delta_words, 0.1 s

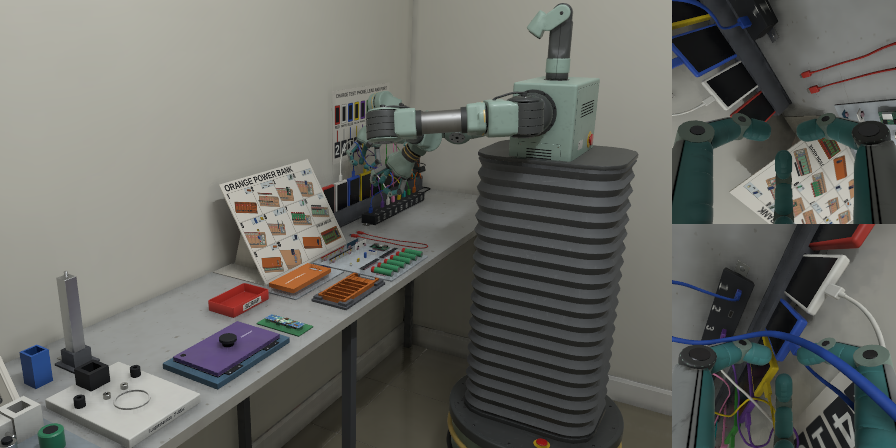R 86 479 2285, -29 95 14, -79 -32 52, 29, tips 0 -22 133, 19 11 133, -19 11 133. L 142 503 2072, -56 74 36, 62 67 -41, 29, tips 0 22 132, 20 -11 133, -19 -12 133. Base. Camera 679, 0 29 96, 100 0 0

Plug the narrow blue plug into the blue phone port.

R right 18 up 3 away 1 open 1t500500500i500499500m500500500 L right 0 open 1t500500500i500501500m501501500 B500500500
